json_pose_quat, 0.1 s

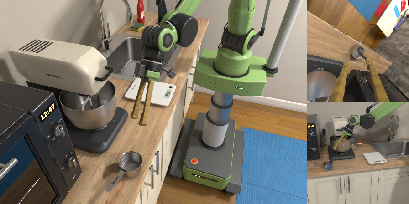R 752 -271 1090, 53 -7 -84, 63 70 34, 52. Camera 1240 -53 1607, -72 -25 -65, -32 95 0
{"arm": {"position": [0.752, -0.271, 1.090], "rotation": [0.268, 0.378, 0.883, 0.077], "gripper": 0.052}}

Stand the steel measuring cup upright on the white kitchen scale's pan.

{"arm": {"position": [0.783, -0.274, 1.077], "rotation": [0.266, 0.312, 0.911, 0.046]}}
